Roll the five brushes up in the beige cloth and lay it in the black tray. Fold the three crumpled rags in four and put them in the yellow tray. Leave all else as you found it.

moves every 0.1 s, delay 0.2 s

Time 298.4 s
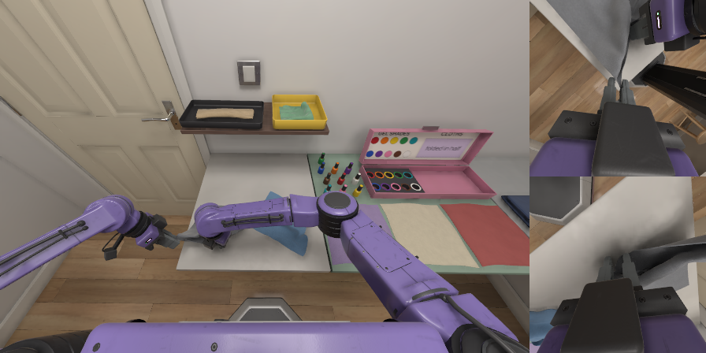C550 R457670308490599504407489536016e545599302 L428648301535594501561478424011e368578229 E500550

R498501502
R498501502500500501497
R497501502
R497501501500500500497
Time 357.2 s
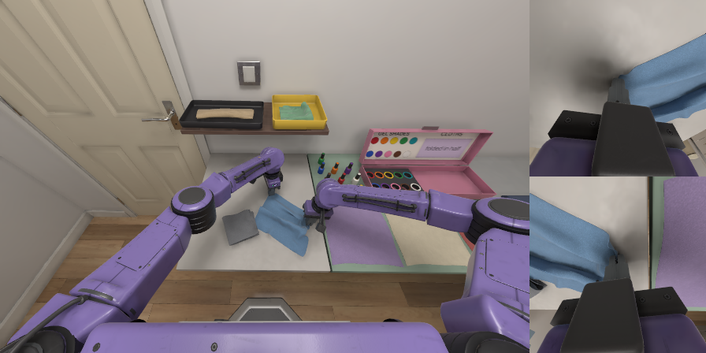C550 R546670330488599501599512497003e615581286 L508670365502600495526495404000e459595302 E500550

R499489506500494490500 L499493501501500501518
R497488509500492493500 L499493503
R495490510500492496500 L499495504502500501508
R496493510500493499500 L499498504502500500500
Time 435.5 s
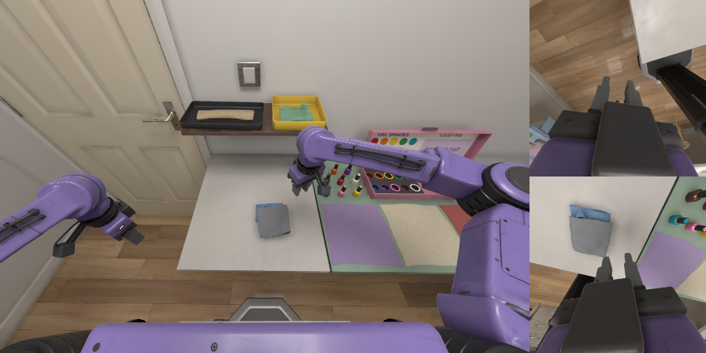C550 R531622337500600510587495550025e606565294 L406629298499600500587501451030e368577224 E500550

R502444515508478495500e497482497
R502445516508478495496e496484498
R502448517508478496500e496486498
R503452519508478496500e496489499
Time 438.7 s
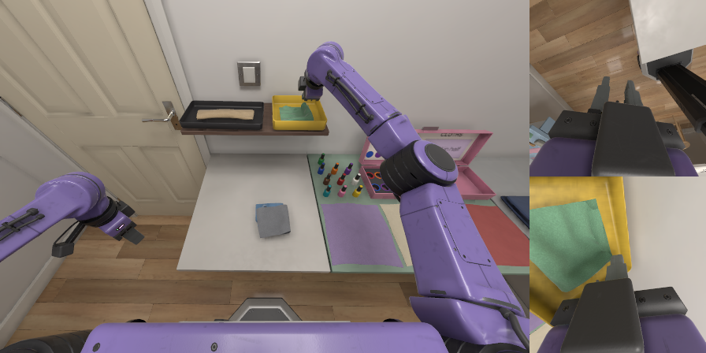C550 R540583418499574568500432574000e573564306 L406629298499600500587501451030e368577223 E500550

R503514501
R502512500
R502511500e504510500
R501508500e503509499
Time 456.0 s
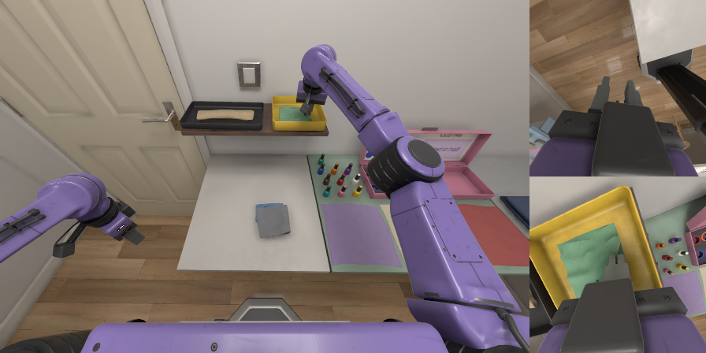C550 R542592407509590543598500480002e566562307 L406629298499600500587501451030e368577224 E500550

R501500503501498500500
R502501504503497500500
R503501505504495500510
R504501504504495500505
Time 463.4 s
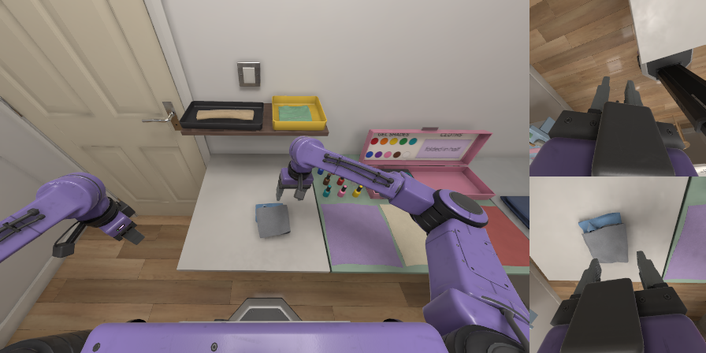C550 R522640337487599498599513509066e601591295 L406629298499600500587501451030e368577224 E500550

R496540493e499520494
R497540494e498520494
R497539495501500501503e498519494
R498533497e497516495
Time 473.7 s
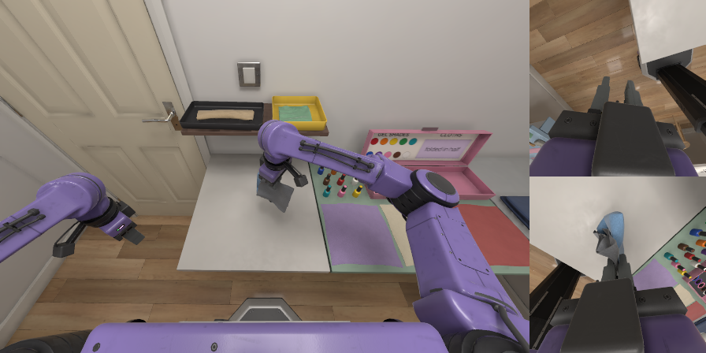C550 R509617338500598517558486580008e587582304 L406629298499600500587501451030e368577224 E500550

hold
hold
R500500500
hold
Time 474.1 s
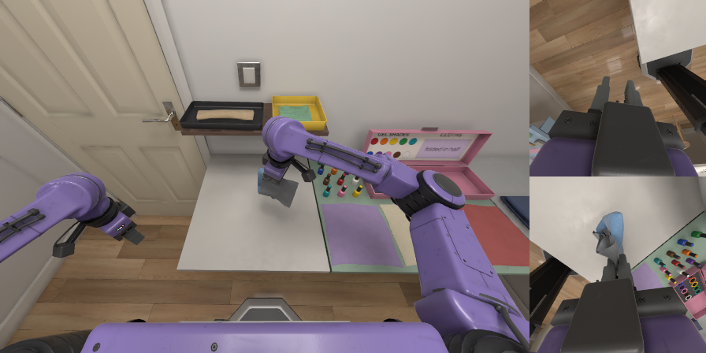C550 R511614339499598521549482585008e589581303 L406629298499600500587501451030e368577224 E500550

hold
hold
hold
hold
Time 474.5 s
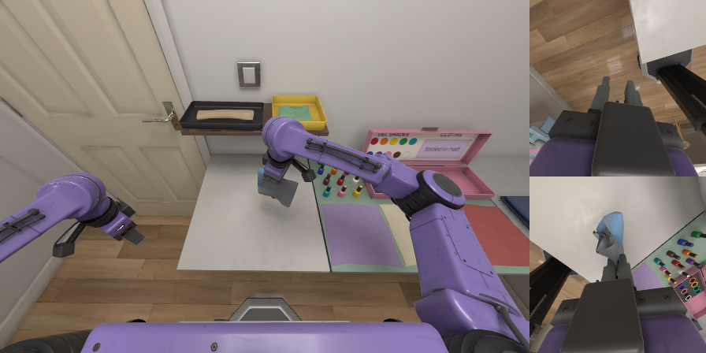C550 R511614339499598521549482585008e589581303 L406629298499600500587501451030e368577224 E500550

hold
R502492502501504500500
R505482503501508501500
R510470506502514503500e506479499
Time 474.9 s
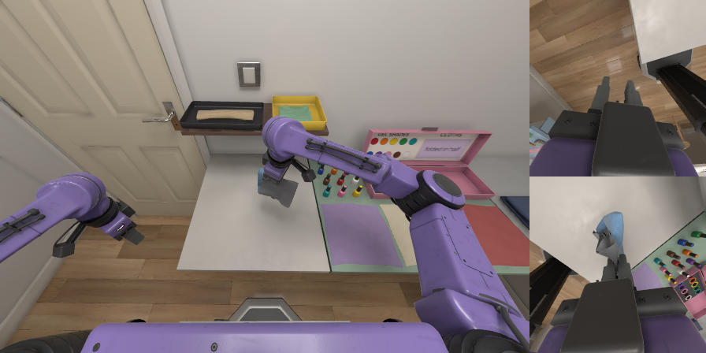C550 R511614339499598521550482585008e589581303 L406629298499600500587501451030e368577224 E500550

R513462507503518505500e508475497
R514459509504521505500e508472496
R514459509504522505500e508470495
R512462509504522506500e505471495
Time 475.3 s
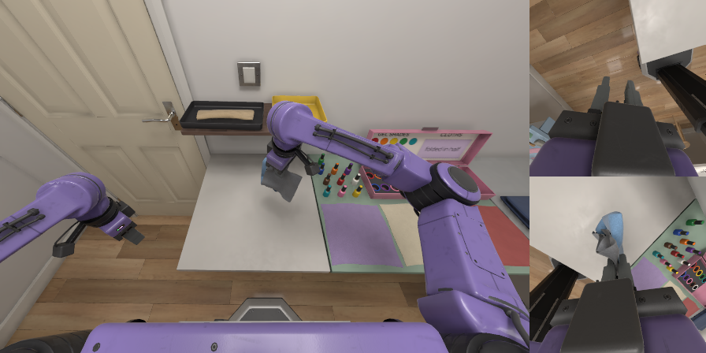C550 R514604341499597523564482575008e590575303 L406629298499600500587501451030e368577224 E500550

R511465509504522506500e506475494
R510468509504522507500e506480494
R510470508504522508500
R509472508505522508500
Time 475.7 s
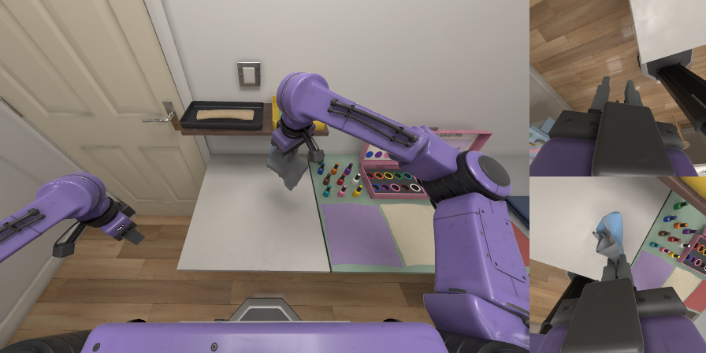C550 R518591344500596528582484555008e593565301 L406629298499600500587500451030e368577224 E500550

R508473508505522508500
R508475508505521508500
R507476508505521508500e504487494
R507478508505521508500e503489495
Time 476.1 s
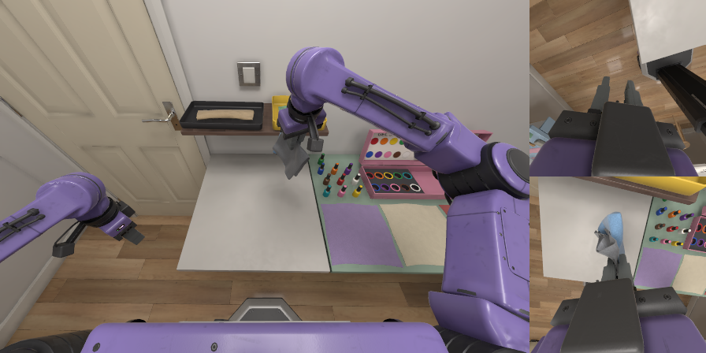C550 R521582347499594534595491530008e595559299 L406629298499600500587501451030e368577224 E500550

R507478508505521508500e502489495
R507480509505522508500e502488495
R507482510505522509500
R506484511505521509500
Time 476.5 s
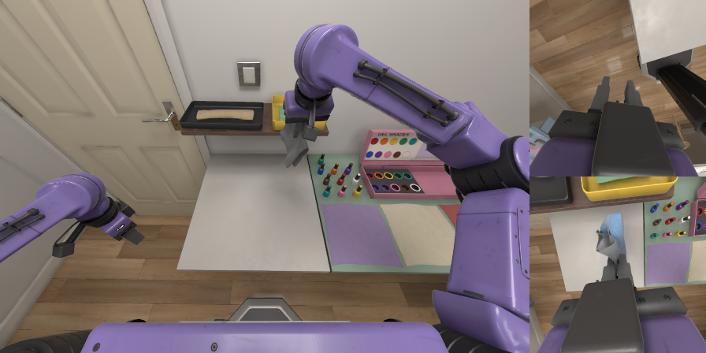C550 R524574350499592539600499505008e596554297 L406629298499600500587501451030e368577224 E500550

R506486512506520510500
R506486513506520511500
R506486515505520512500e501497498
R506487516505520512500e500499499
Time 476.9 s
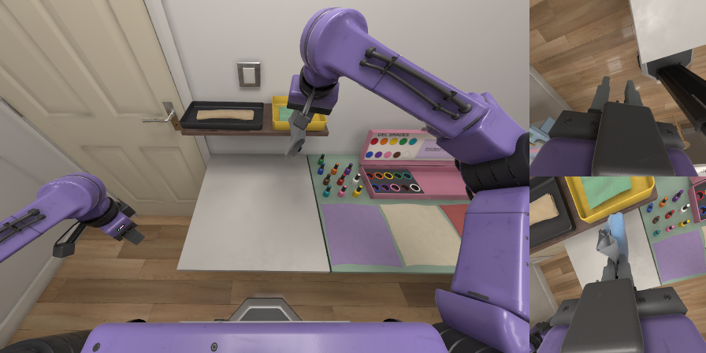C550 R526569354499589545597511480008e596551295 L406629298499600500587501451030e368577224 E500550

R506488518505519512500
R505488519505519512500
R505489520505519512500
R505490521506519512500
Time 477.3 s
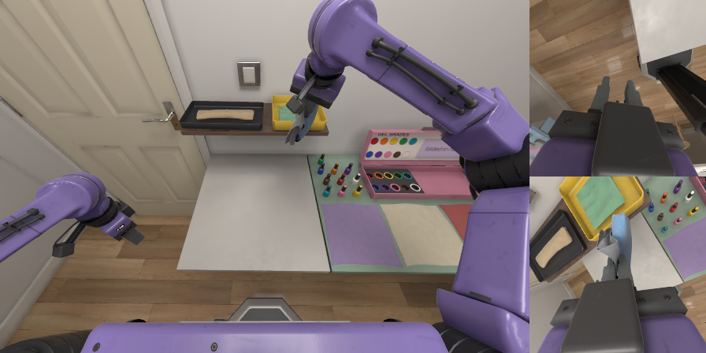C550 R528563361498586551586528457008e596549294 L406629298499600500587500451030e368577223 E500550

R505491522506520512500e496501503
R504492523506520512500e494501504
R504494524505519512500
R503496525505519512500
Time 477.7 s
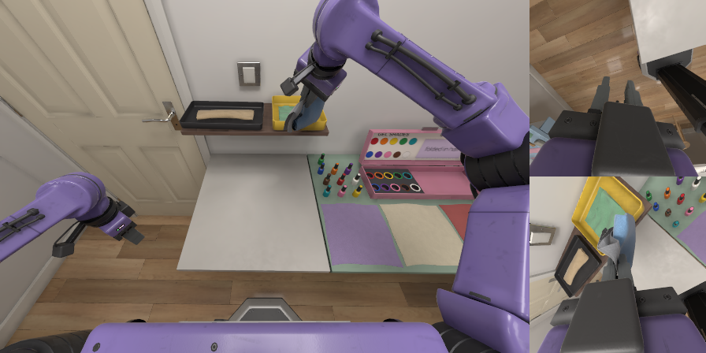C550 R529561367498583556571540443008e595548295 L406629298499600500587501451030e368577224 E500550

R503497525505518513500
R502498527506518514500
R502499529506518515500e492505506
R502500531506518515500e490506507
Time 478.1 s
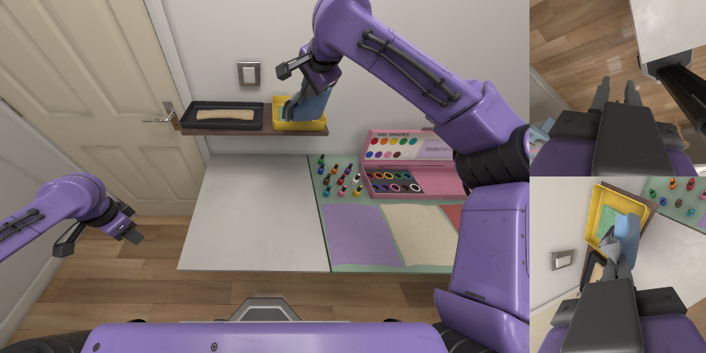C550 R531559377499579561547554430008e592548296 L406629298499600500587501451030e368577224 E500550

R501500533505517515500e487506508
R501500535505517515500e485504508
R501500535505517515500e483504508
R501500531505514512500
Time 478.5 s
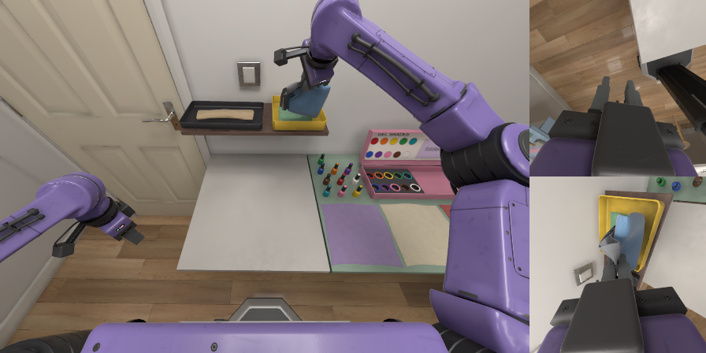C550 R531559387499576565524563426008e589549298 L406629298499600500587501451030e368577224 E500550

R501500524504511509500
R500500514503507506500
hold
R500500501
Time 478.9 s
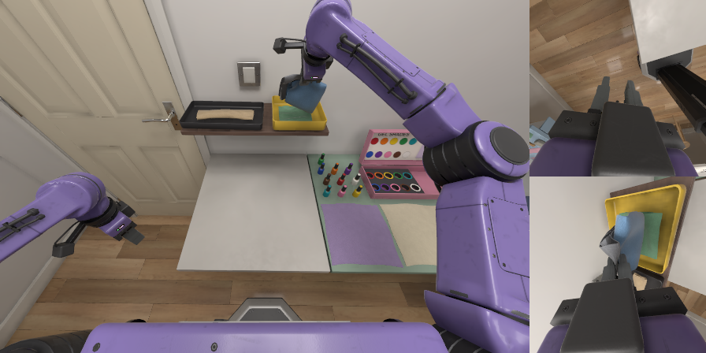C550 R531559397500573568503568427008e583550300 L406629298499600500587501451030e368577223 E500550

R500500500501500500500
hold
R500500500
hold
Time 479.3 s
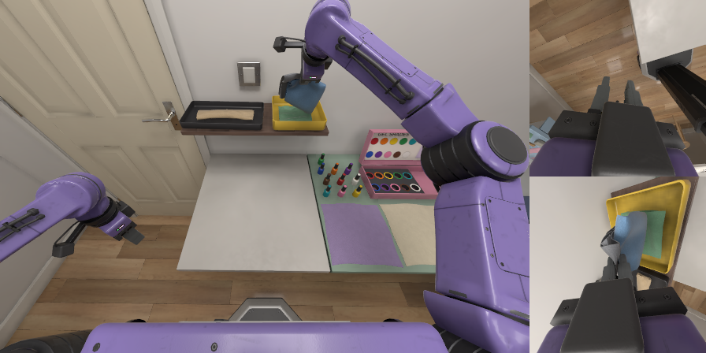C550 R531559398500572570500570428008e582550301 L406629298499600500587501451030e368577224 E500550

hold
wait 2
R500499506
R500500512501500500500
R500500522502500500500
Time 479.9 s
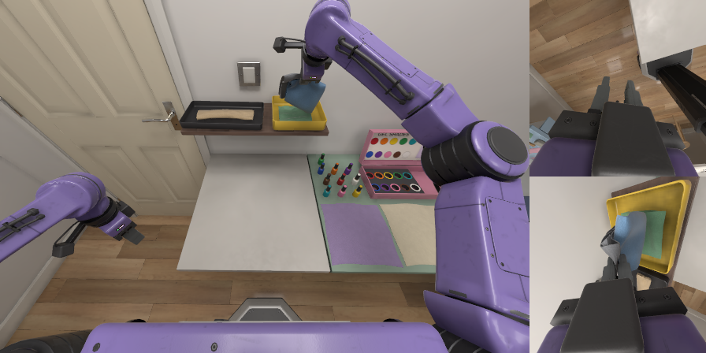C550 R531559398500572570501570428008e583550301 L406629298499600500587501451030e368577224 E500550

R500500529504500500500
R499499533505499501500
R499499533506499501500
R499500529
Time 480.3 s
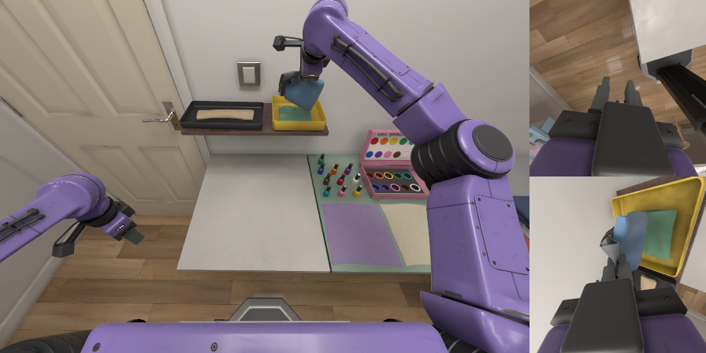C550 R531559404500571571501571429008e578551302 L406629298499600500587501451030e368577224 E500550

R499501525504500500500
R499502521504500500500
R499504519
R500507514503500500500
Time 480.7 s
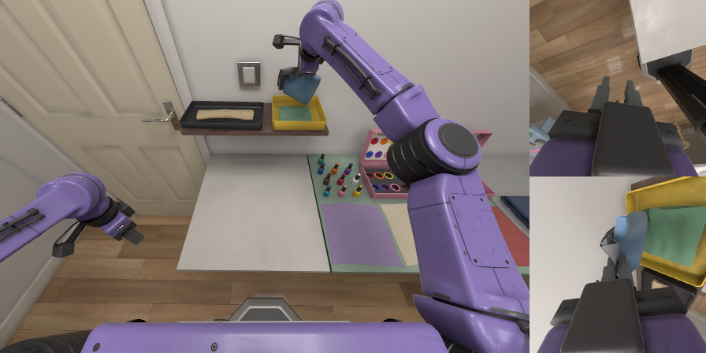C550 R531560415499567574501574433008e568551304 L406629298499600500587501451030e368577224 E500550

R500510508
R500511504
R500511501e508509503
R500509500
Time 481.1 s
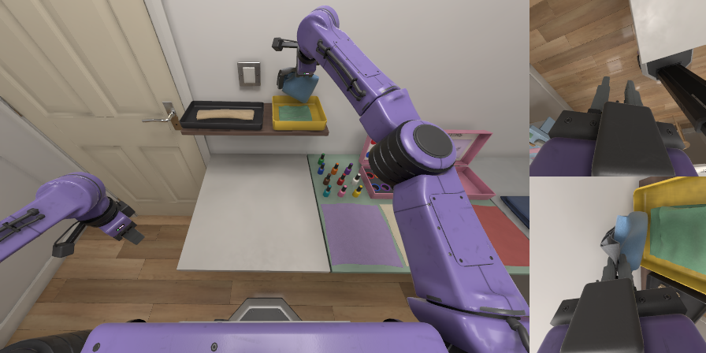C550 R531562420499565576501576435008e562553304 L406629298499600500587501451030e368577224 E500550

R500507500
R501504500
hold
hold
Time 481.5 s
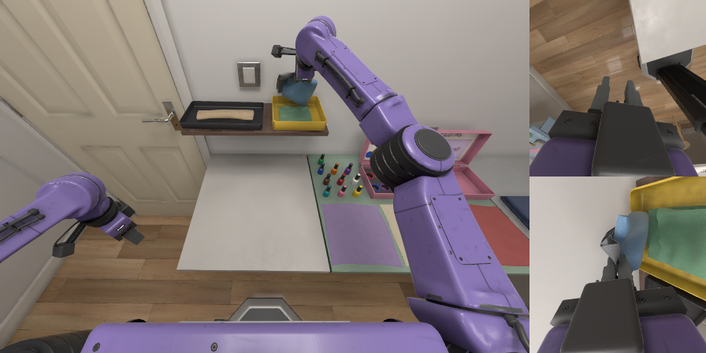C550 R531566420499565576501576435008e564555305 L406629298499600500587501451030e368577224 E500550

hold
R501502498
R501504495
R501507492500501500500
